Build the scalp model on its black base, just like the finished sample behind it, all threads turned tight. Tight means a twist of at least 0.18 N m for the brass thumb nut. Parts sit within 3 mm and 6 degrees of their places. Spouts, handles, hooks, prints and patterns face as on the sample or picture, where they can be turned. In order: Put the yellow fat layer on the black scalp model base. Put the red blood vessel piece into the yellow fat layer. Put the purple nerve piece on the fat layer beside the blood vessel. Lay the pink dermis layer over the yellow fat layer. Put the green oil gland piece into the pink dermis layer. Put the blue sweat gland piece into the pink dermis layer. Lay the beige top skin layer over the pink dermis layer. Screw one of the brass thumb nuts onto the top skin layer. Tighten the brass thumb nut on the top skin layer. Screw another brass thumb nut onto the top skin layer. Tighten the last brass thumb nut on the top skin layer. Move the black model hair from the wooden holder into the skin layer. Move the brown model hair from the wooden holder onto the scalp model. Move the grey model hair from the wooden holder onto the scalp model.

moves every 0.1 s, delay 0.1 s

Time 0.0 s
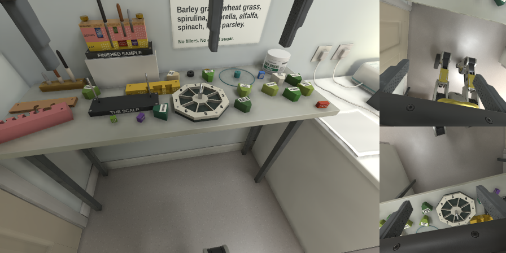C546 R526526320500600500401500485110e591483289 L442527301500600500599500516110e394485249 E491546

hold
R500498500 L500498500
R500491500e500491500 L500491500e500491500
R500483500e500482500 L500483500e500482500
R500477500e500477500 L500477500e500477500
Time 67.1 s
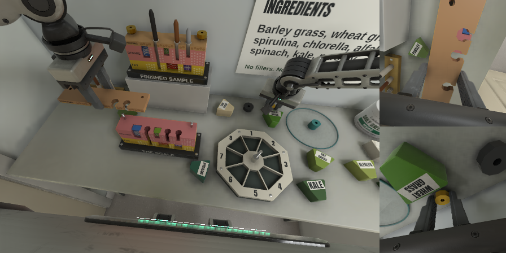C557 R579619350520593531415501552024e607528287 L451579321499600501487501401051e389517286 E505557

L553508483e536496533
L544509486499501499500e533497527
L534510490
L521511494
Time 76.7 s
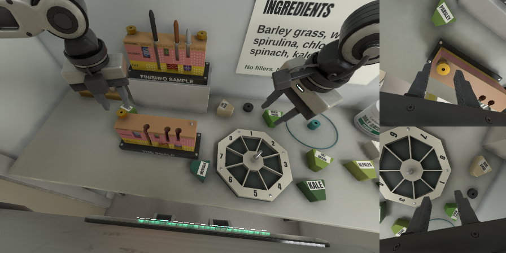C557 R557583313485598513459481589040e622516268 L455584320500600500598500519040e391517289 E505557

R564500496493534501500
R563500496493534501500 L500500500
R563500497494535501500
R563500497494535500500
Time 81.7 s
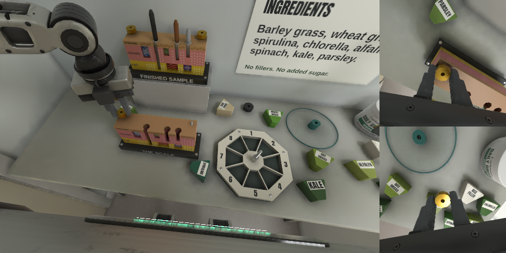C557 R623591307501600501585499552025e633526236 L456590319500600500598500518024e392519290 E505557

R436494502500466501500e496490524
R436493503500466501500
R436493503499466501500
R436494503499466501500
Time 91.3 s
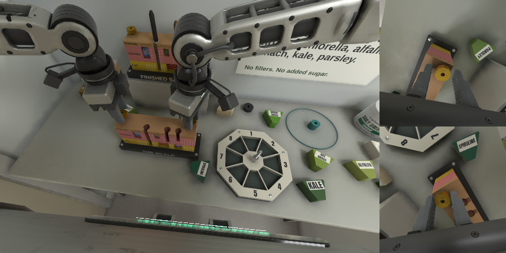C557 R504591312500600500456500410025e573519304 L456591319500600499490500600025e392520290 E505557

R500500500500523500500 L500500500500523500500
R500500500500546500500 L500500500500546500500
R500500500500557500500 L500500500500557500500e500499500
R500500500500559500500 L500500500500559500500
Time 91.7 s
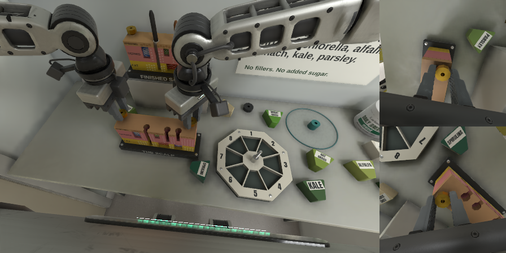C557 R504591312500600500423500436025e573519304 L456591319500600500532500595025e392520290 E505557

R500500500500560500500 L500500500500560500500
R500500500500560500500e498494500 L500500500500560500500e500499499
R500501500500559500500 L500500500500560500500
R500501500500559500500 L500500500500559500500
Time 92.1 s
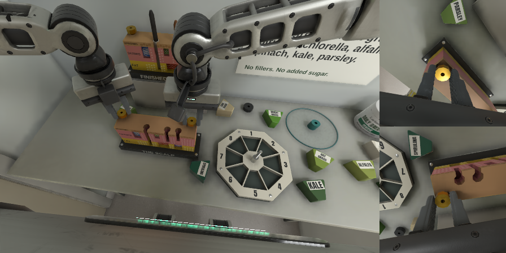C557 R504591312500600500402500519025e573517304 L456591319500600500594500535025e392520290 E505557

R500500500500560500500 L500500500500559500500e500500500
R500500500500560500500 L500500500500560500500
R500500500500560500500 L500500500500560500500e500498500
R500500500500559500500 L500500500500559500500
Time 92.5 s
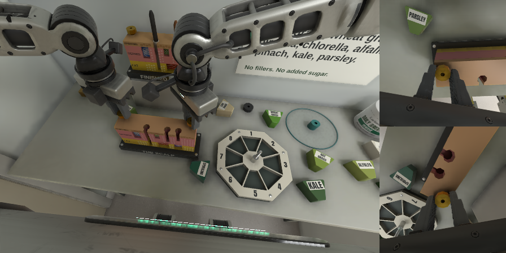C557 R504591312500600500452500588025e573516303 L456591319500600500586500450025e392520290 E505557

R500501500500559500500e497493499 L500500500500559500500
R500501500500560500500 L500500500500560500500e499498499
R500501500500560500500 L500500500500560500500
R500501500500559500500 L500500500500560500500
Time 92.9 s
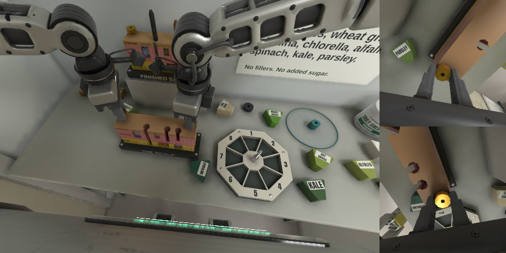C557 R504591312500600500538500593025e572513303 L456591319500600500516500401025e392519290 E505557

R500501500500559500500 L500500500500559500500
R500500500500560500500 L500500500501559500500e501498500
R500500500500560500500 L500500500501559500500
R500501500500559500500e496489498 L500500500500560500500
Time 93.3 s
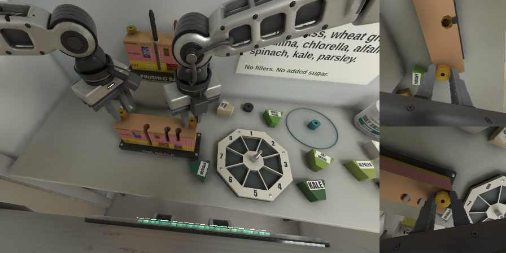C557 R504591312500600500596500529025e571511303 L456591319500600500434500425025e392519290 E505557

R500501500500559500500 L500500500500560500500
R500501499500560500500 L500500500501560500500
R500501500500560500500 L500500500500559500500e500498500
R500500500500559500500 L500500500500559500500
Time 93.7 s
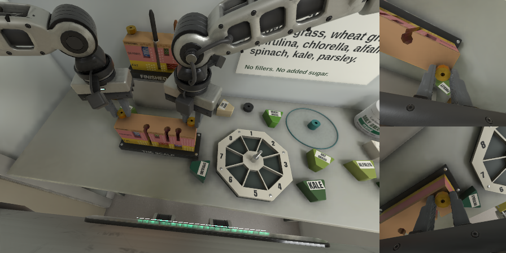C557 R504591312500600500583500445025e569507302 L456591319500600500400500503025e392520290 E505557

R500501500500559500500 L500500500500560500500
R500501500500556500500 L500500500500556500500
R500500500500535500500 L500500500500535500500e500498500
R500500500500513500500 L500500500500513500500
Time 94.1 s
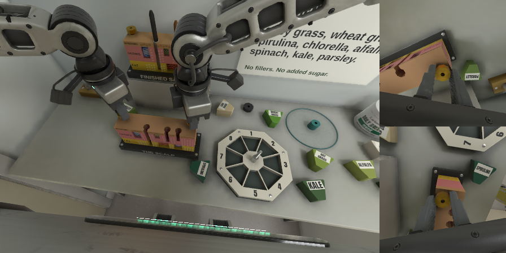C557 R504591312500600500517500401025e567503301 L456591319500600500434500575025e392520290 E505557

hold
hold
R500500500500487500511 L500500500500487500511
R500500500500473500500 L500500500500473500500
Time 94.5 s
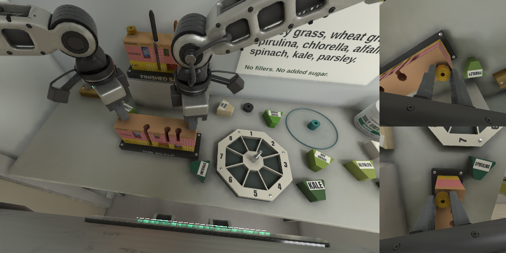C557 R504591312500600500514500401027e567503301 L456591319500600499436500577025e392519290 E505557

R500500500500458500500 L500500500500458500500
R500500500500447500500 L500500500500447500500e499499499
R500500500500442500500 L500500500500442500500
R500500500500441500500 L501500500500441500500
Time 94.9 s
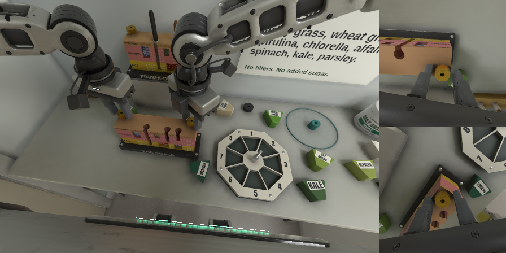C557 R504590312500600500572500431036e569505302 L456590319500600500402500521036e392519290 E505557

R500500500500441500500e502506502 L500500500500441500500e500499500
R500501500500441500500 L500500500500440500500
R500500500500440500500 L500500500500440500500
R500500500500440500500 L500501500500441500500e500499500
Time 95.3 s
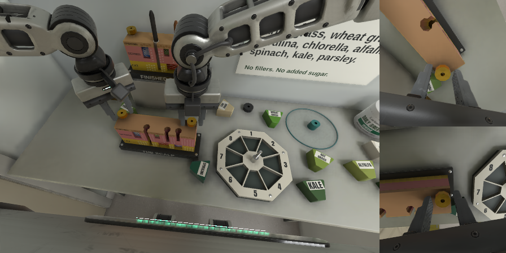C557 R504591312500600500599500512036e570509303 L456591319500600500422500438036e392520290 E505557

R500500500500441500500 L500500501500441500500
R500500500500441500500 L500500500500440500500
R500500500500440500500 L500500500500440500500e500499500
R499500500500440500500e502503500 L500500500500441500500
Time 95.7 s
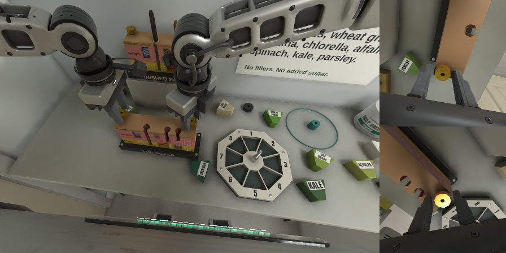C557 R504591312500600500554500584036e572513303 L456591319500600500498500400036e392520290 E505557

R500500500500441500500 L500499500500441500500
R500500500500441500500 L500500500500440500500
R500500500500440500500 L500501500500440500500e499498500
R500500500500440500500 L500500500500441500500
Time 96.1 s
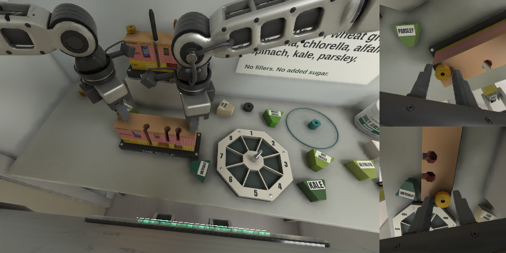C557 R504590312500600500469500595036e572514303 L456590319500600500576501435036e392520290 E505557

R500500500500441500500 L500499500500441500500
R500501500500441500500 L500500500500440499500
R500500500500440500500 L500500500500440499500e501499500
R500500500500440500500 L500501500500441500500
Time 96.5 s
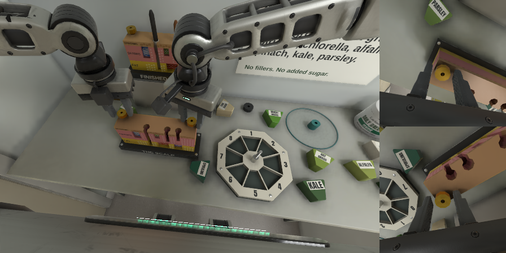C557 R504591312500600500407500536036e573517304 L456591319500600500598500518036e392520290 E505557

R500500500500441499500e500500500 L500500500500441500500
R500500500500441499500 L500500500500440500500
R500500500500440500500 L500500500500440500500e500498500
R500500500500442500500 L500500500500443500500
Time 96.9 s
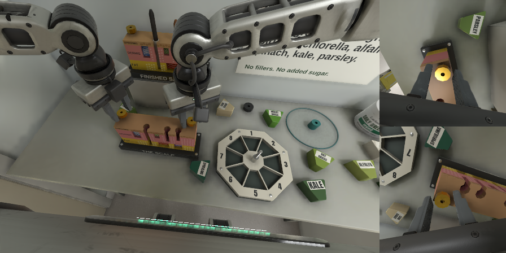C557 R504590312500600500413500451036e573518304 L456590319500600500548501587036e392520290 E505557

R500500500500454500500 L500500500500454500500
R499500500500468500464 L500500500500468500464
R500500500500482500500 L500500500500482500500
R500500500500497500500 L500500500500497500500
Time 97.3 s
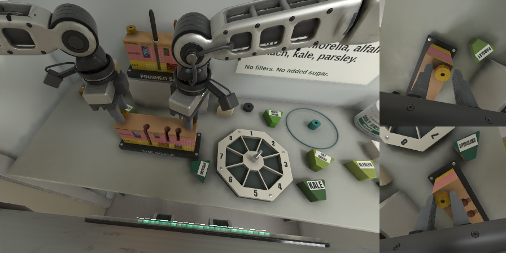C557 R504591312500600500456500410025e574519304 L456591319500600499490501600025e392520290 E505557

R500500500500523500500 L500500500500523500500
R500500500500546500500e498495500 L500500500500546500500e500498500
R500500500500557500500 L500500500500557500500
R500500500500559500500 L500500500500560500500
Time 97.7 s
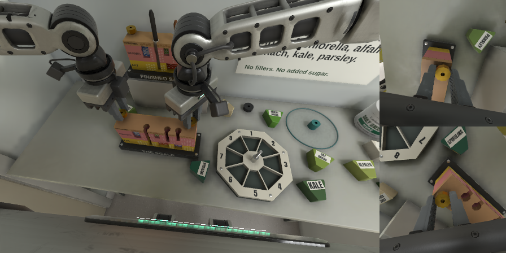C557 R504591312500600500423500436024e573519304 L456591319500600500532501595025e392520290 E505557

R500500500500560500500 L500500500500560500500e500500500
R500500500500560500500 L500500500500559500500
R500500500500559500500 L500500500500559500500e499498499
R500500500500559500500e500493499 L500500500500560500500
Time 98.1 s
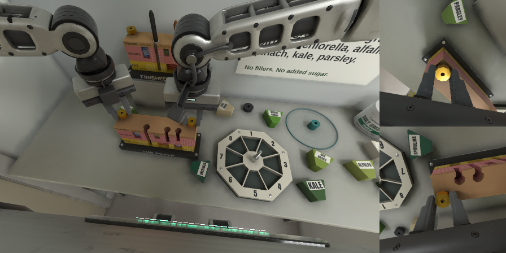C557 R504591312500600500402500519024e573518304 L456591319500600500594500535025e392520290 E505557

R500500500500560500500 L500500500500560500500
R500500500500560500500 L500500500500559500500
R500500500500560500500 L500500500500559500500e500500500
R500500500500559500500 L500500500500560500500
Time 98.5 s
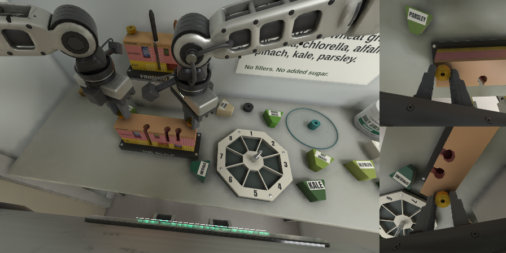C557 R504591312500600500452500588024e572516303 L456591319500600500587500450025e392520290 E505557

R500500500500559500500 L500500500500560500500
R500500500500560500500 L500500500500560500500e499498499
R500500500500560500500 L500500500500559500500
R500500500500559500500e497493499 L500500500500559500500
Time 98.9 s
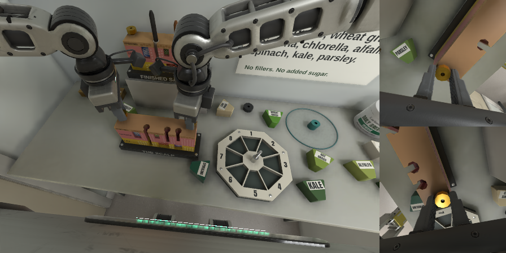C557 R504591312500600500538500593024e572514303 L456591319500600500516500401025e392520290 E505557

R500500500500559500500 L500500500500560500500
R500500500500560500500 L500500500500560500500
R500500500500560500500 L500500500501559500500e501498500
R500500500500559500500 L500500500501559500500
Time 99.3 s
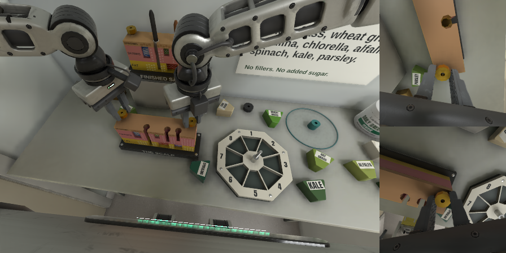C557 R504591312500600500596500530024e571511303 L456591319500600500434500425025e392520290 E505557

R500500500500559500500e495490498 L500500500501560500500
R500500500500560499500 L500500500500560500500
R500500500500560499500 L500500500500559500500e500498500
R500500500500560500500 L500500500500559500500
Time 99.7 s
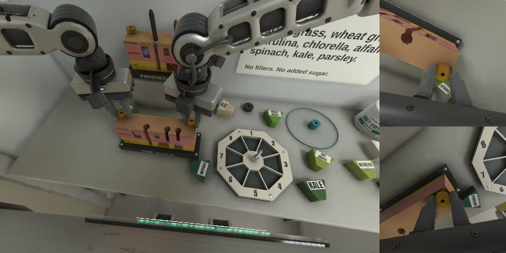C557 R504591312500600500584500445024e569507302 L456591319500600500400500503025e392520290 E505557

R500500500500559500500 L500500500500560500500
R500500500500555500500 L500500500500556500500
R500500500500535500500 L500500500500535500500e500498500
R500500500500513500500 L500500500500513500500
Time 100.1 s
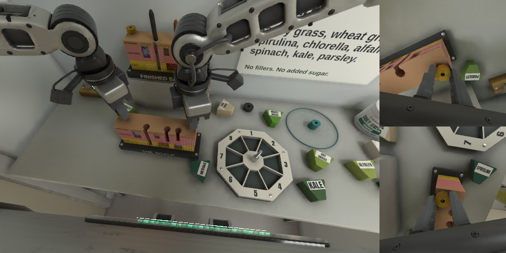C557 R504591312500600500517500402024e568504301 L456591319500600499434501575025e392520290 E505557

hold
hold
R500500500500488500512 L500500500500487500511
R500500500500473500500 L500500500500473500500
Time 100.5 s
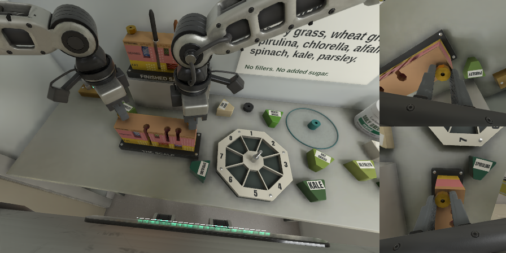C557 R504591312500600500514500401024e567503301 L456591319500600499436501577027e392519290 E505557

R500500500500458500500 L500500500500458500500
R500500500500447499500 L500500500500447500500e500499500
R500500500500442500500 L500500500500442500500
R500500500500441500500 L500500500501441500500
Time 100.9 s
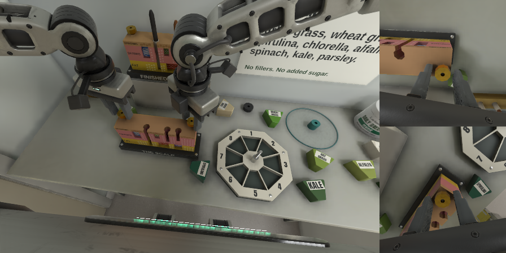C557 R504591312500600500572500431036e569506302 L456591319500600500402500521036e392520290 E505557

R500501500500441500500 L500500500500441500500e499499499
R500500500500440500500 L500500500500441500500
R500500500500440500500e502505501 L500500500500440500500
R500500500500441500500 L500500500500440500500
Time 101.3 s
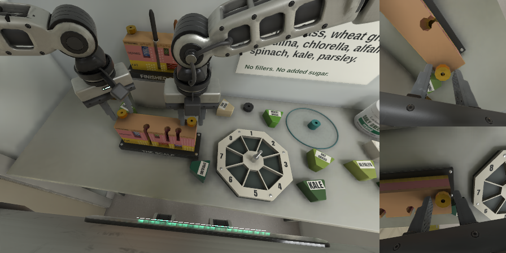C557 R504591312500600500599500512036e570510303 L456591319500600500421500438036e392519290 E505557

R500500500500441500500 L500500500500440500500
R500500500500440500500 L500500500500441500500e500498500
R500500500500440500500 L500500500500441500500
R500500500500441500500 L500500500500441500500
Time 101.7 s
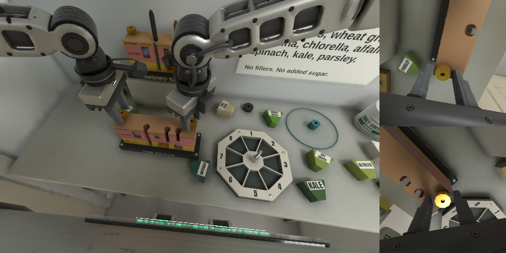C557 R504591312500600500554500584036e571513303 L456591319500600500498500400036e392520290 E505557

R500500500500441500500e502502500 L500500500500440500500
R500500500500440500500 L500500501500440499500e499498499
R500500500500440500500 L500500500500441499500
R500500500500441500500 L500500500500441500500
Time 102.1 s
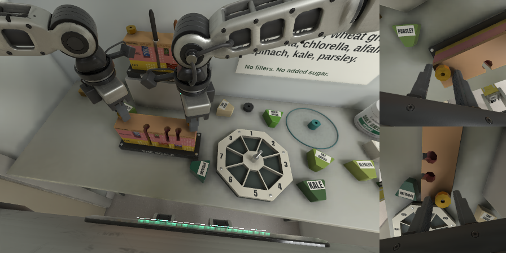C557 R504591312500600500469500595036e572514303 L456591319500600500576500435036e392519290 E505557

R500500500500441500500 L500500500500440500500
R500500500500440500500 L500500500500440500500e501499501
R500500500500440500500 L500500500500441500500
R500500500500441500500 L500500500500441500500
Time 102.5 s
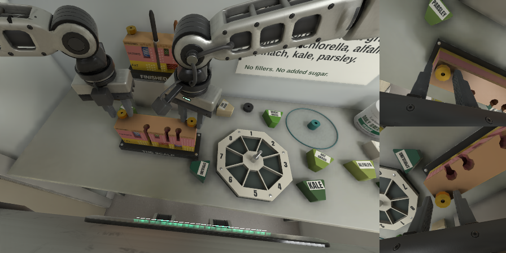C557 R504591312500600500407500536036e573517304 L456591319499600500598501518036e392520290 E505557

R500501500500441499500 L500500500500440499500e500498499
R500500500500440499500 L500500500500440499500
R500500500500440500500e500501500 L500500500500441500500
R500500500500443500500 L500500499500443500500
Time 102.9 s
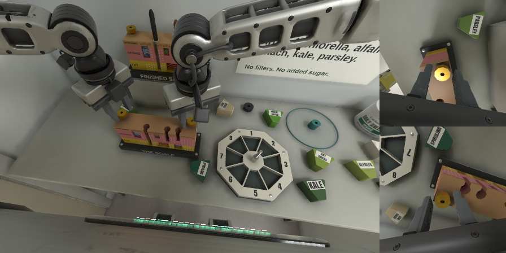C557 R504591312500600500413500451036e573519304 L456591319500600500549500587036e392519290 E505557

R500500500500454500500 L500500500500454500500
R500500500500468500464 L500500500500468500464
R500500500500482500500 L500500500500482500500
R500500500500497500500 L500500500500496500500
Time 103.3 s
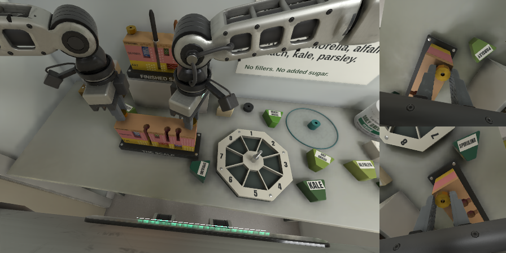C557 R504591312500600500456500410024e574519304 L456591319500600500491500600024e392520290 E505557

R500500500500523500500 L500500500500522500500e500497500
R500500500500546500500 L500500500500547500500
R500500500500557500500 L500500500500558500500
R500500500500559500500e498495500 L500500500500559500500e501499500
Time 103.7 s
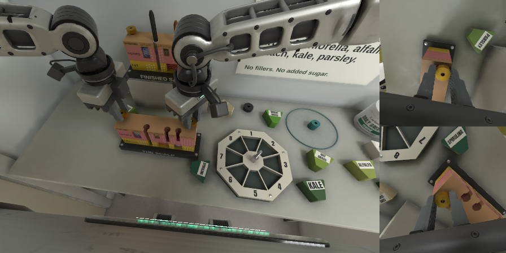C557 R504591312500600500423500436024e573519304 L456591319500600500533500595024e392520290 E505557

R500500500500560500500 L500500500500559500500
R500500500500560500500 L500500500500560500500
R500500500500559500500 L500500500500560500500
R500500500500559500500 L500500500500559500500e502498501
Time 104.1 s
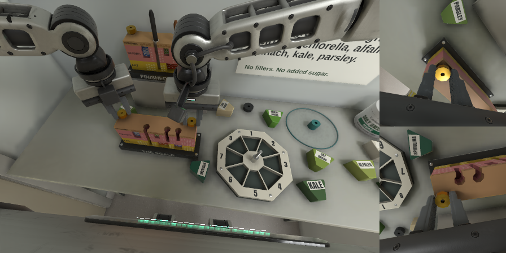C557 R504591312500600500402500519024e573518304 L456591319500600500594500535024e392520290 E505557

R500500500500560500500 L500500500500559500500
R500500500500560500500e499492499 L500500500500560500500
R500500500500560500500 L500500500500560500500
R500500500500559500500 L500500500500559500500e500498500
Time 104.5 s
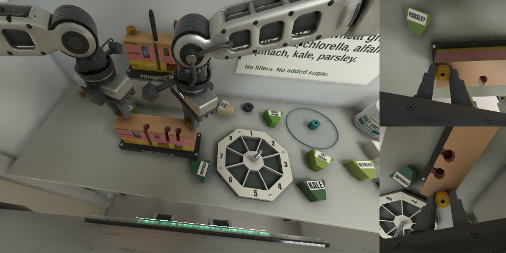C557 R504591312500600500452500588024e572516303 L456591319500600500587500450024e392520290 E505557

R500500500500559500500 L500500500500559500500
R500500500500560500500 L500500500500560500500
R500500500500560500500 L500500500501560500500e501499500
R500500500500559500500 L500500500501560500500
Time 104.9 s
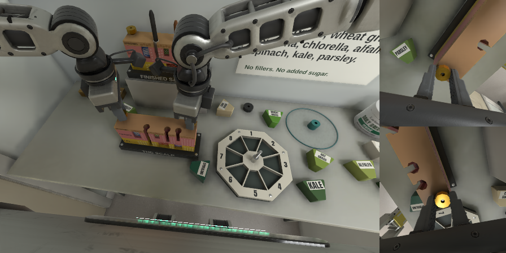C557 R504591312500600500538500593024e572514303 L456591319500600500516500401024e392520290 E505557

R500500500500559500500 L500500500501559500500
R500500500500560500500 L500500500501559500500
R500500500500560500500e496491499 L500500500501560500500e500498499
R500500500500559500500 L500500500501560500500
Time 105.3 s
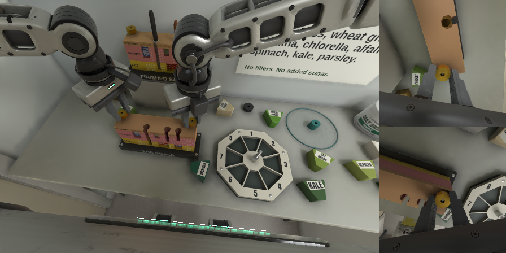C557 R504591312500600500596500530024e571512303 L456591319500600500434500425024e392520290 E505557

R500500500500559500500 L500500500500560500500
R500500500500560500500 L500500500500559500500
R500500500500560499500 L500500500500559500500e500499500
R500500500500559499500 L500500500500560500500
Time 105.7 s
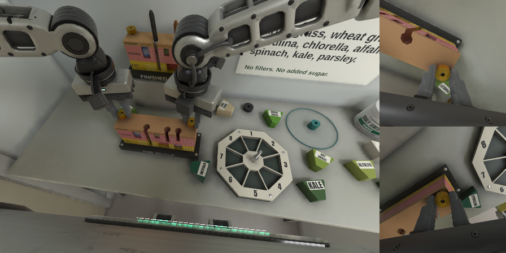C557 R504591312500600500584500445024e570509302 L456591319500600500400500503024e392520290 E505557

R500500500500559500500 L500500500500560500500
R500500500500556500500e494489497 L500500500500555500500e500498500
R500500500500535500500 L500500500500535500500
R500500500500513500500 L500500500500513500500
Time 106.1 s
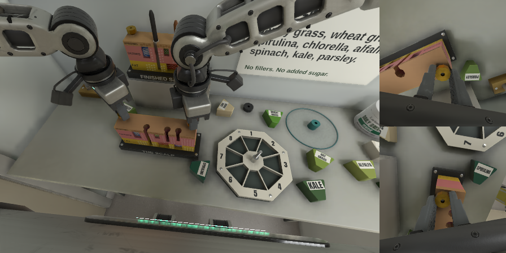C557 R504591312500600500517500401024e568505302 L456591319500600500434500575024e392520290 E505557

hold
hold
R500500500500488500513 L500500500500488500512
R500500500500474500500 L500500500500474500500
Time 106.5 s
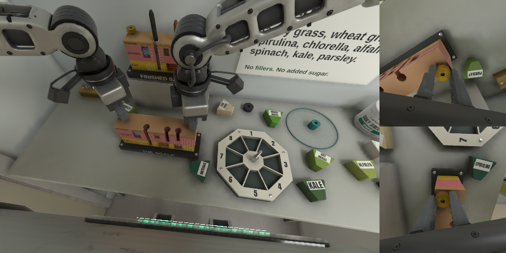C557 R504591312500600500514500401024e567504301 L456591319500600500436500577024e392519290 E505557

R500500500500459500500 L500500500500459500500
R500500500500448500500 L500500500500448500500e500500500
R500500500500443500500 L500500500500443500500
R500500500500441500500 L500500500500441500500e500498500
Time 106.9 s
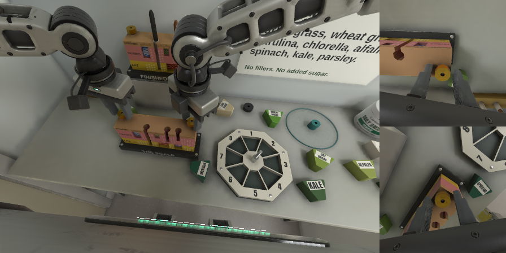C557 R504591312500600500571500430037e569507302 L456591319500600500403500523036e392520290 E505557

R500500500500441500500 L500500500500441500500
R500500500500441500500 L500500500500442500500
R500500500500442500500 L500500500500442500500e500501500
R500500500500442500500 L500500500500441500500
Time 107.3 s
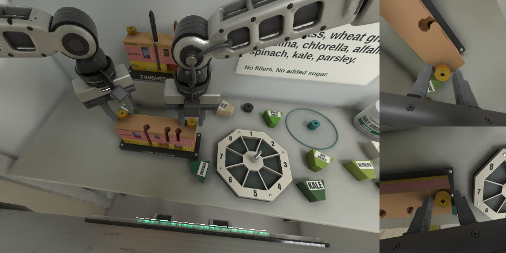C557 R504592312500600500600500510037e570511303 L456592319500600500420500440036e392520290 E505557

R500500500500441500500 L500500500500441500500e502498501
R500500500500441500500 L500500500500441500500
R500500500500442500500 L500500500500442500500
R500500500500442500500e502502500 L500500500500442500500
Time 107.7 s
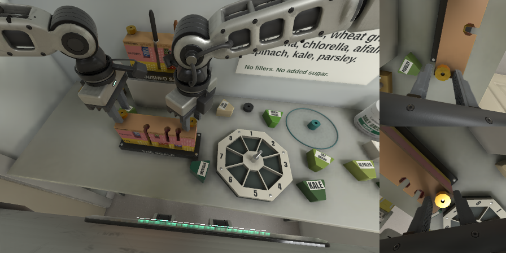C557 R504591312500600500557500582037e572513303 L456591319500600500494500400036e392520290 E505557

R500500500500441500500 L500500500500441500500e500498500
R500500500500441500500 L500500500500441500500
R500500500500442500500 L500500500500442500500
R500500500500442500500 L500500500500442500500e501499501
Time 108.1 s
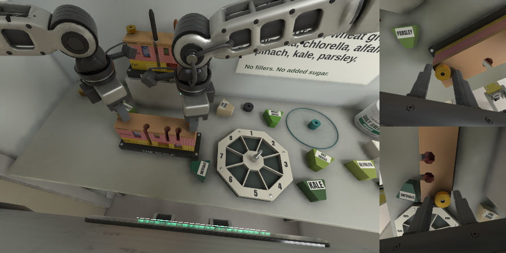C557 R504591312500600500474500597037e572515303 L456591319500600500573500431036e392519290 E505557

R500500500500441500500 L500500501500441500500
R500500500500441500500 L500500500500441499500
R500501500500442500500 L500501500500442499500e501500500
R500500500500442500500 L500500500500442500500
